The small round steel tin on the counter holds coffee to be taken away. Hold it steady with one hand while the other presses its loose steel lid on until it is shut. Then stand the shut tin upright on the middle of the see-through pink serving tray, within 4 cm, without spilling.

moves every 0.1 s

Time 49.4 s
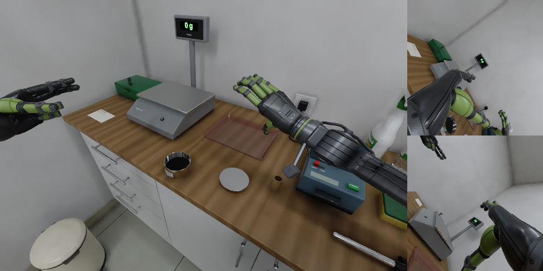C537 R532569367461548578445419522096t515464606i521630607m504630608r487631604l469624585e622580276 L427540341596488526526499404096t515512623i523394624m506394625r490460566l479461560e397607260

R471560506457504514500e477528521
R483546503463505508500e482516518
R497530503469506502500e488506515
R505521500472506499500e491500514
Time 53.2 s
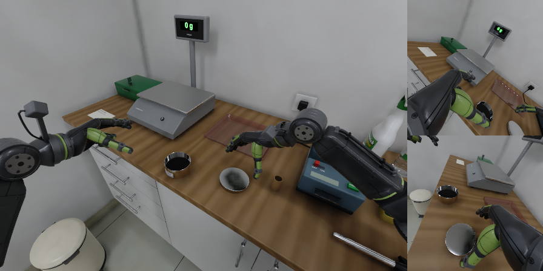C537 R530602351472595487449497586096t515480619i521610622m504610623r488611620l472605602e610586292 L450578351583548529532502405096t515512623i523394624m506394625r490460566l479461560e397607260

R499503499499500500500t500514504i500496500m500498500 L524540509496498516500
R500503498t500503502i500499500m500500499l500502499 L522539509496498514500
R500502498m500501500 L519536508497498513500
R500502499m500501500l500502498 L516532506497499511500
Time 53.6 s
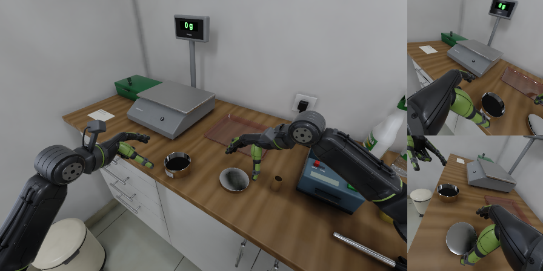C537 R529604351472595486449498586096t515485621i521610622m504611623r488611620l472607601e610587291 L459595355571565528534504406096t515512623i523394624m506394625r490460566l479461560e402609263

R500501499l499502498 L513526504498499509500
R500501499l499503498 L510520503498499507500
R499501499 L507514502499499505500
R499500499 L503506500
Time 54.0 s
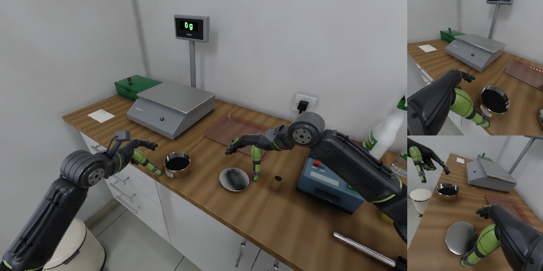C537 R529605351472595486449498586096t515484621i521610622m504611623r488611620l472609599e610587291 L462604357564572528535505406096t515512623i523394624m506394625r490460566l479461560e406611264

Rl500501499 L501502499
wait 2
Rl500501499
hold
L499498498
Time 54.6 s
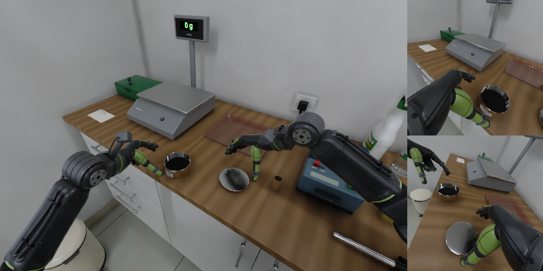C537 R529605351472595486449498586096t515484621i521610622m504611623r488611620l473606601e610587291 L463604357564572528535505406096t515512623i523394624m506394625r490460566l479461560e406611264

Rl499502499
L499498498
hold
Rl500502498
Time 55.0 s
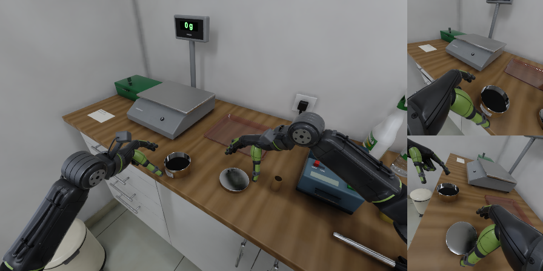C537 R529605351472595486449498586096t515484621i521610622m504611623r488611620l472607600e610587291 L463604356564572528535505406096t515512623i523394624m506394625r490460566l479461560e406611264

hold
R498501497501500498500l500502498 L501501500500500499500
R496505495503500496500 L505505500501500496500
R493510492505501493500 L510511501502501493500
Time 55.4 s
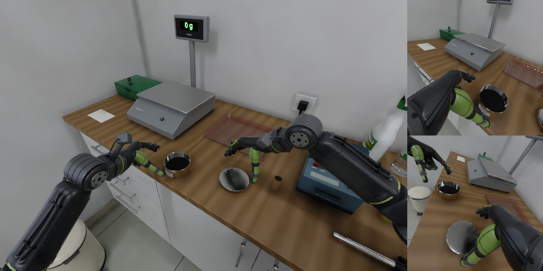C537 R529606350475596487449498586096t515484621i521610622m504611623r488611620l473606601e609588291 L464605357566570528535504406096t515512623i523394624m506394625r490460566l479461560e407612264

R490516489506501491500 L515515502503501491500
R490518489505500491500 L517517504503500492500
R493518492503500494500 L516516505502500495500
R496516495502500497500 L514513504
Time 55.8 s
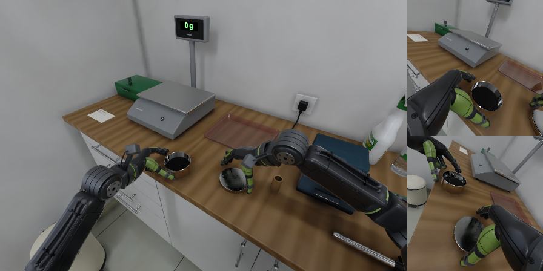C537 R526615347486599495450498587096t515484621i521610622m504611623r487611620l473606601e608591291 L472612359573562529534504406096t515512623i523394624m506394625r490460566l479461560e413618261

R498514497 L512510503
R499511498 L509508502
R500507499 L506505502
R500504499 L502503501
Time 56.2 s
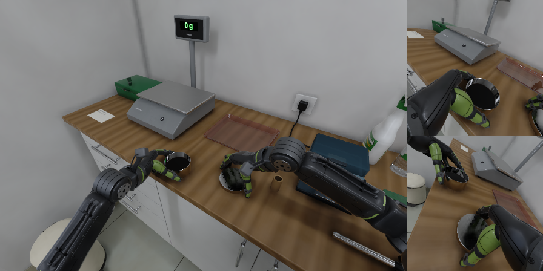C537 R526618347487599495450497586096t515483621i521610622m504610623r487611620l473606601e607592290 L475615361573562529534504406096t515512623i523394624m506394625r490460566l479461560e416619261

hold
Rt500501500 L500499499
R500503499
Rm500500501
R500501499t500505503i500494503m500496503r500495502l499495503 Lt500495501i500508501m500505500
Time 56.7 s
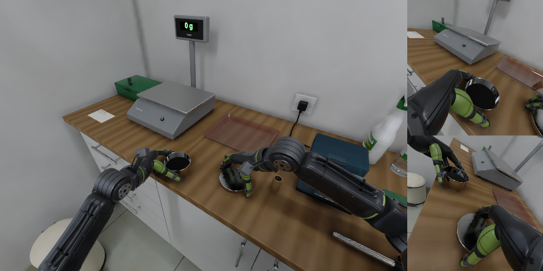C537 R526618347487599495450497586096t515483620i521610622m504610623r488611620l473606601e607592290 L475616361573562530535504406096t515512623i523395624m506394625r490460566l479461560e416619261

R500496499
R500494499t500506503i500494503m500495502r500495502l500495503 Lt500495501i500507500m500505500
Rt500506502i500495501m500493500r500496501l500495502 Lt500494500i501505500m500505500
Ri500495501m500494500r500495500l500495502 Lt500494500i501505500m500505500
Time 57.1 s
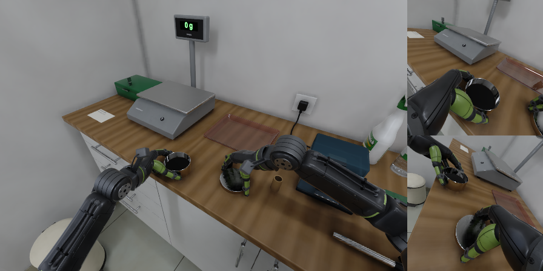C537 R526617347487599495450498586096t515489624i521602625m504604625r488604622l472597606e607592290 L475616361573562530535504406087t515505624i524404625m506401625r490460566l479461560e416619261

R499498498t500506501i500494500m500495500l500498501 Lt500499500i500501500m500505500
Rt500504501i500499500m500494500r500496500l500494503 Lm500505500
Rt500502501m500495500r500495500l500488502 Lm500505500
Ri500497501m500499500r500493500l500501500 Lm501505500
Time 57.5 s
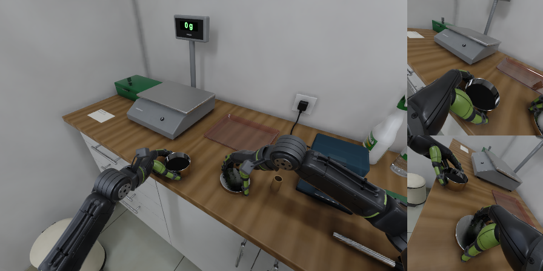C537 R526617347487599495450498586095t515490624i521601625m504599625r488598622l472586609e607592290 L475616360573562530535504406085t515506624i523404625m506407625r490460566l479461560e416619261

Rt500516504i500489502m500497501l500506498 Lm501505500
Rt500532504i500482502m500492501 Lt500484502i500508501m500506500r500500498l500500499
Rt501542502i499477501m500489500 Lt501468501i499516501m500512499r500500497l500500497
Rm500488500r500494500 Lt502456498i499521501m499518498r500500497l501500497
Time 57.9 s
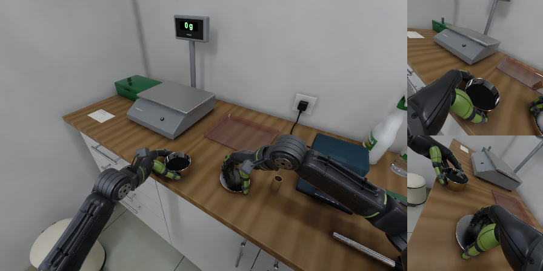C537 R526617347487599495450498586090t515495625i522599625m504600625r487595622l473593608e607592290 L475616361573562530535504406081t515503624i524406625m506409625r490460564l478461558e416619261

Lt502458498r500500497
Ri499476502 Lt502459497i499522500m500519497r500500497l501499498
Rt500538501 Lr500500497l501500498
Lr500500497l500500498
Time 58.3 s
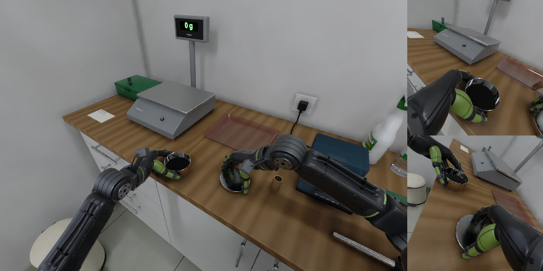C537 R526617347487599495450498586090t515495625i521599625m504599625r487594621l473593608e607592290 L475616361573562529534504406080t515503625i524406625m506409625r490460561l479460555e416619261

Lr500500497l500500498
hold
Li500496500l500500498
Li502485496
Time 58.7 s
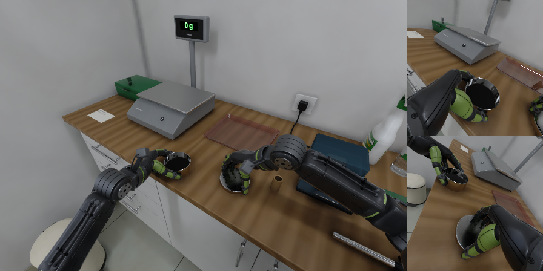C537 R526617347487599495450498586090t515495625i521599625m504599625r487594621l473593608e607592290 L475616361573562529535504406081t515500625i524402625m506406625r490460558l479460553e416619261

Li503485496
Lt501466498i505486495m500526497
Lt500470498i504486494m500529497
Rt499537501r502495501 Li502487493m500530496
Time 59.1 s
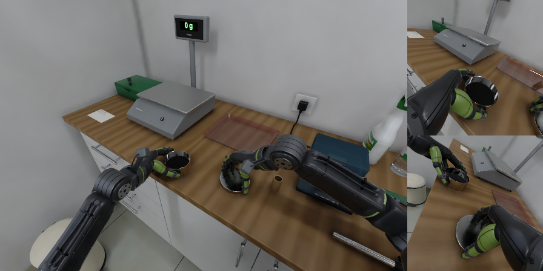C537 R526617347487599495450498586090t515495625i521599625m504599625r487594621l473593608e607592290 L475616361573562530535504406089t516496626i529382618m506402625r490460558l479460552e416619261

Li500489493
Li500490493
Li501490492
hold
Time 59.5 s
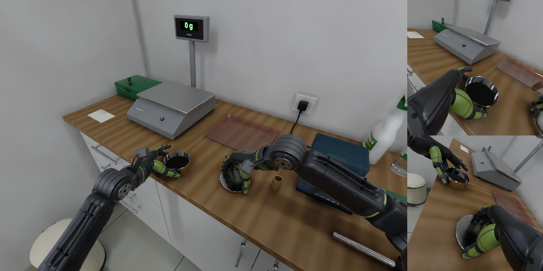C537 R526617347487599495450498586090t515494625i522599625m504599625r488594622l473593608e607592290 L475616361573562530535504406095t516496626i530369609m506402625r490460558l479460552e416619261

hold
hold
Li497490490
hold
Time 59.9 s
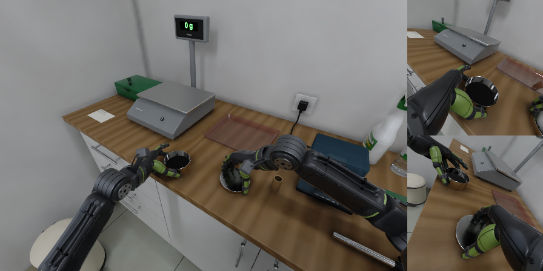C537 R526617347487599495450498586090t515494625i522599625m504599625r488594622l473593608e607592290 L475616361573562530535504406096t516496626i529364604m506402625r490460558l479460552e416619261

hold
hold
hold
hold
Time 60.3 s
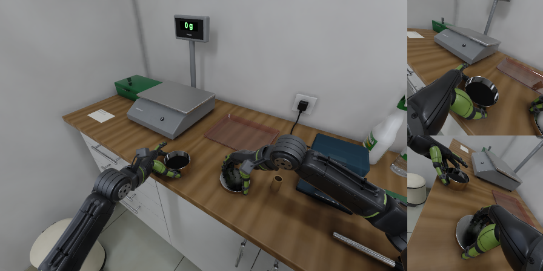C537 R526617347487599495450498586090t515494625i522599625m504599625r488594622l473593608e607592290 L475616361573562530535504406096t516496626i527357597m506402625r490460558l479460552e416619261

hold
hold
hold
R500492499t498537501i498476501m502488500
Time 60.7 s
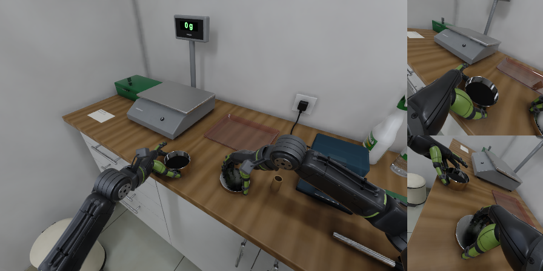C537 R526617347487599495450498586090t515494625i522599625m504599625r488594622l473593608e607592290 L475616361573562530535504406096t516496626i527357597m506402625r490460558l479460552e416619261

R499485499
R497476500
R494472502t501537502
R486473508499501502500
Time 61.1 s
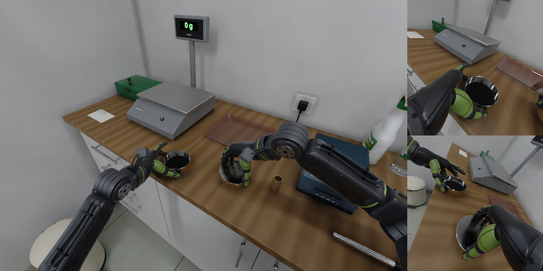C537 R524607348487599495450497587090t513494625i522598625m505599625r488594622l473593608e606589294 L475616361573562530535504406096t516496626i527357597m506402625r490460558l479460552e416619261

R477478514497501505500
R470484519496502506500
R466488522497502507500t503537502m500489500
R465490523497502507500
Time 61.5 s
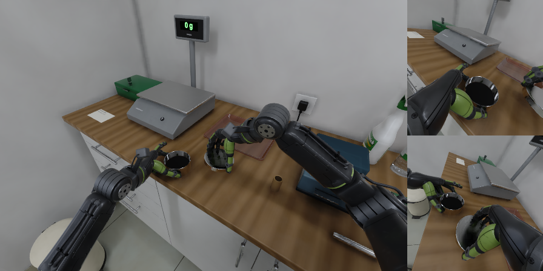C537 R511601356477597490452498588090t514493625i521598625m504598625r488593622l473593608e594590304 L475616360573562530535504406096t516496626i527357597m506402625r490460558l479460552e416619261

R467490522497502507500
R470491519497502506500
R474493516498502505500
R478493513499502504500
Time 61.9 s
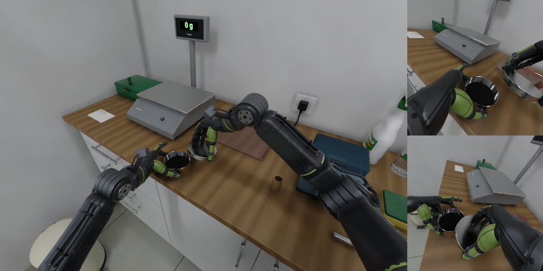C537 R498598365469594486455498589090t515493625i521598625m504598625r488593622l473593608e581589311 L475616360573562530535504406096t516496626i527357597m506402625r490460558l479460552e417619261

R483494511499501504500
R488496508499501503500
R492497505 L500499499
hold
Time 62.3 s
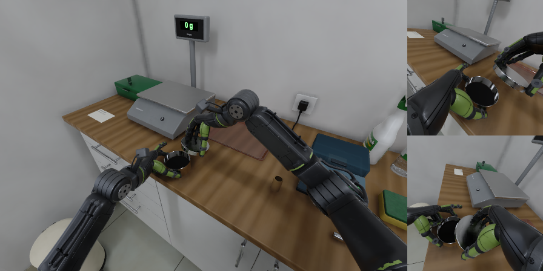C537 R493596368466593485456498590090t515493625i521598625m504598625r488593622l473593608e576589313 L475616360573562530535504406096t516496626i527357597m506402625r490460558l479460552e417619261

hold
hold
R494500497
R487502495
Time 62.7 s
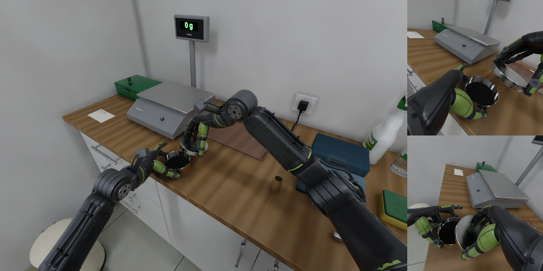C537 R491597368466593486456498590090t515493625i521598625m504598625r488593622l473593608e575589313 L475616360573562530535504406096t516496626i527357597m506402625r490460558l479460552e416619261

R479503492501500499500
R476505491502500498500
R476507491502500497500
R480509492501501497500
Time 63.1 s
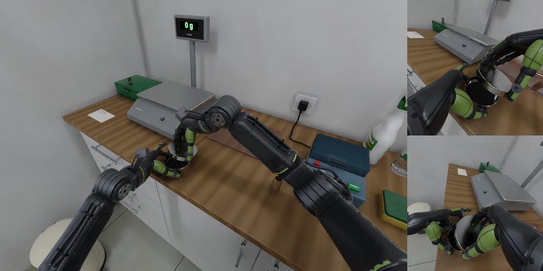C537 R483599365469594488456497590090t515493625i521598625m504598625r488593622l473593608e569590314 L475616360573562530535504406096t516496626i527357597m506402625r490460558l479460552e417619261

R486510494501501497500
R491511495502500497500
R496510497
R498508498
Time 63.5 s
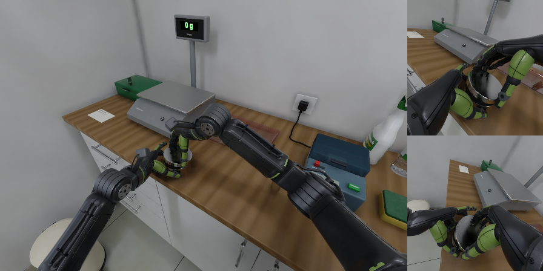C537 R479605363472596490456497590090t515493625i521598625m504598625r488593622l473593608e565592314 L476616360573562530534504406096t516496626i527357597m506402625r490460558l479460552e417619261

R499505499
R498504498
R496502497
R495501496
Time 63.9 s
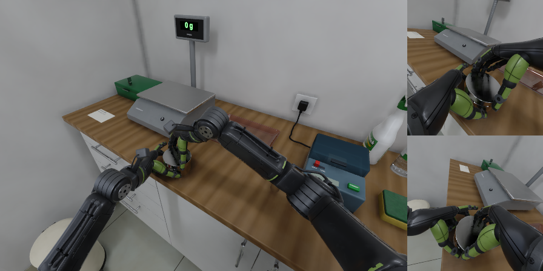C537 R478606363472596490456497590090t515493625i521598625m504598625r488593622l473593608e565593314 L475616360573562530535504406096t516496626i527357597m506402625r490460558l479460552e417619261

R495501496502500496500
R495502496504500493500t503536502i497477501r500496500
R496503497504500491500
R498503498504500491500
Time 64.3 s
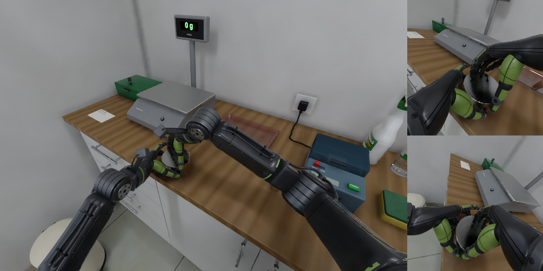C537 R477607362483598494456498590090t515493625i520598625m504598625r487593622l473593608e562591315 L475616360573562530534504406096t515496626i527357597m506402625r490460558l479460552e417619261

R499503498503500495500
hold
hold
R501501499
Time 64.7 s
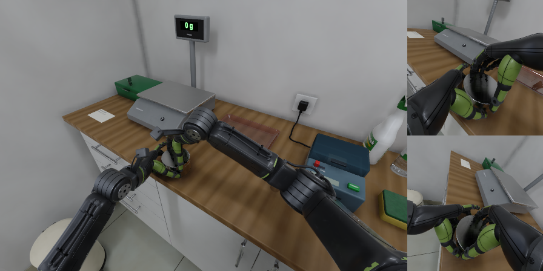C537 R477607362485599496456498590090t515493625i520598625m504598625r487593622l473593608e561590316 L475616360573562530534504406096t515496626i527357597m506402625r490460558l479460552e417619261

R501499498
R501499497
R501500496
R502500496
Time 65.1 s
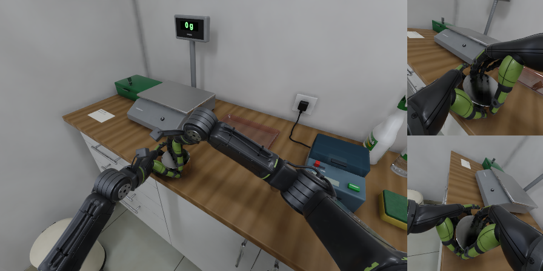C537 R477607361486599496456497590090t516493625i520598625m504598625r487592622l473593608e561590316 L475616360573562530534504406096t516496626i527357597m506402625r490460558l479460552e417619261

R502500497t499536502i499477502
R501501498
hold
R500502499
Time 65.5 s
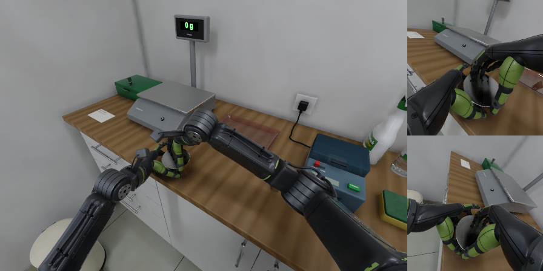C537 R477607361485599496456497590090t516494625i520598625m504598625r487592622l473593608e561590315 L475616360573562530535504406096t516496626i527357597m506402625r490460558l479460552e417620261

hold
R501502499t498535502m502489501
hold
hold
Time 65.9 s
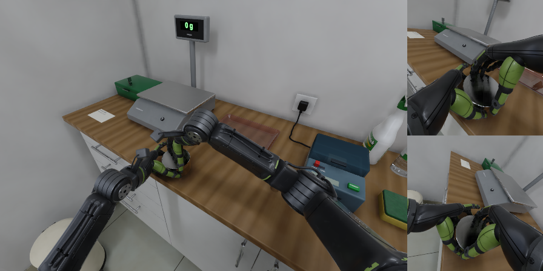C537 R477607361485599496456497590090t516493625i520598625m504598626r487592622l473593608e561590316 L475616360573562530535504406096t516496626i527357597m506402625r490460558l479460552e417620261

R501500500
R501499500
R502499501t497535502
R503499502
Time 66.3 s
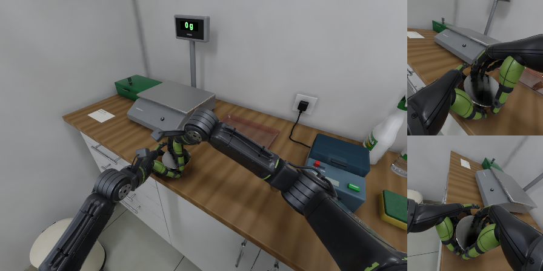C537 R477607362486599496456497590090t514493625i521598626m504598626r487593622l473593608e561590316 L476616360573562530535504406096t516496626i527357597m506403625r490460558l479460552e417620261

R503499502
R502499501
R502500500
R501501499
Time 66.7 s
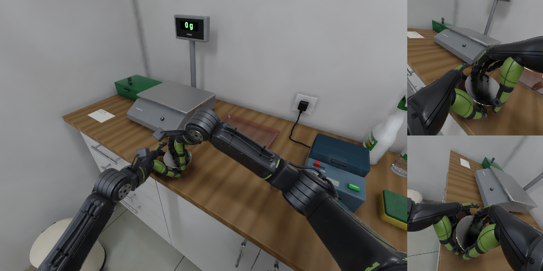C537 R478607362485599496456497590090t513493624i521598626m505598626r487593622l473593608e562590315 L476616360573562530535504406096t517496626i527357597m506402625r490460558l479460552e417619261

hold
R500500499t501535502r501495500
R500500499
hold
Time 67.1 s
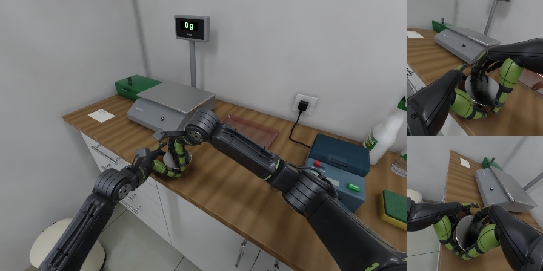C537 R478608362485599496456497590090t514493624i521598626m505598626r487592622l473593608e562590315 L476616360573562530535504406096t516496626i527357597m506402625r490460558l479460552e417619261

hold
hold
hold
R501501499
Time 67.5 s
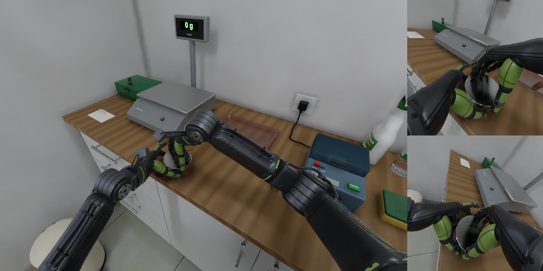C537 R478608362485599496456497590090t514493624i521598626m505598626r487592622l473593608e562591315 L476616360573562530535504406096t516496626i527357597m506402625r490460558l479460552e417619261

R501504499
R500505499500500499500
R500505499
R501507499t501535502m500489500r501496500
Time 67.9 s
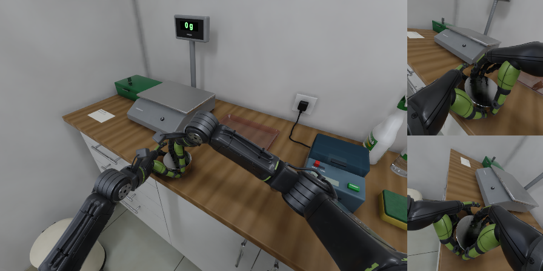C537 R478609362486599496456497590090t514493624i521597626m505598626r488592622l473593608e562591315 L475616360573562530535504406096t516496626i527357597m506402625r490460558l479460552e417620261

R501508499
R501510499
R501512499
R501514499m500490500r500499500
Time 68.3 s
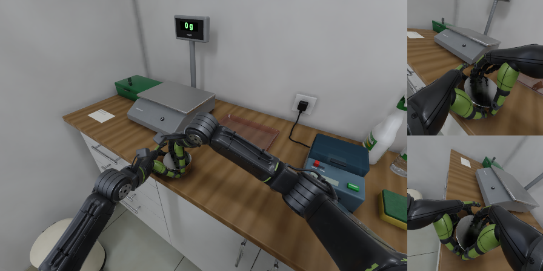C537 R478610363485599496456497590090t515492624i521597626m504597626r488592622l473593608e562592315 L475616361573562530535504406096t516496626i527357597m506402625r490460558l479460552e417620261

R501516499t501542502i500479501m500491500
R500499500500500500500 L500499500
R501497500
Rm500489500r500495500
